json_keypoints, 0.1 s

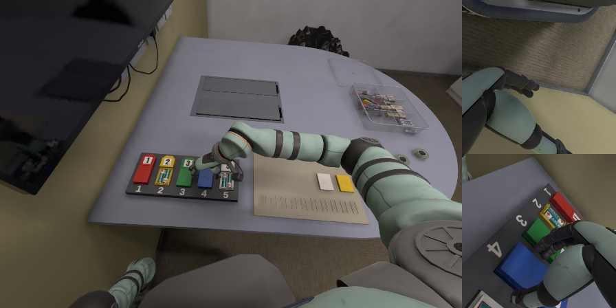R 436 -56 802, -1 -3 -100, 35 94 -3, 55, tips 13 6 104, 18 73 105, 3 73 105. L 109 304 468, -79 60 -5, 8 19 98, 81, tips 13 10 103, 18 -89 104, 3 -90 105. Base. Head -17 46. Camera 151 -24 1326, 54 -21 -81, -29 -96 5
{"right": {"points": [437.1, -52.1, 921.6, 422.4, -90.6, 802.8, 448.8, -20.6, 800.5], "thumb": [13.0, 5.7, 104.4], "index": [18.2, 73.3, 105.4], "middle": [3.2, 73.1, 105.3]}, "left": {"points": [204.5, 231.9, 474.3, 113.4, 313.9, 517.7, 104.9, 295.0, 419.3], "thumb": [12.8, 10.3, 103.3], "index": [17.8, -89.0, 104.3], "middle": [3.5, -89.5, 105.3]}, "base": [0.0, 0.0, 0.000], "head": [-0.300, 0.799]}

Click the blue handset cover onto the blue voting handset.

{"right": {"points": [434.4, -61.1, 924.7, 417.9, -106.3, 808.7, 443.4, -36.8, 801.8], "thumb": [12.9, 6.1, 104.4], "index": [18.2, 73.1, 105.4], "middle": [3.7, 72.7, 105.3]}}
